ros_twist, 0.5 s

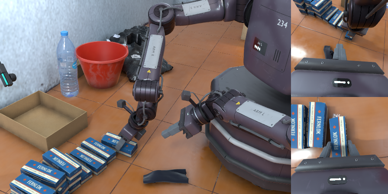R 538 -190 34, 31 -33 -89, -75 -66 -1, 49. L 433 -43 159, 65 -37 -67, -49 -87 0, 0. Camera 814 699 798, -32 -79 -52, -93 35 4

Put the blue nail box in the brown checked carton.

right_twist: {linear: {x: -0.001, y: 0.001, z: 0.109}, angular: {x: 0.00, y: 0.00, z: 0.00}}
right_gripper: {position: 0.044}
left_twist: {linear: {x: 0.000, y: 0.000, z: 0.000}, angular: {x: 0.00, y: 0.00, z: 0.00}}
left_gripper: {position: 0.000}
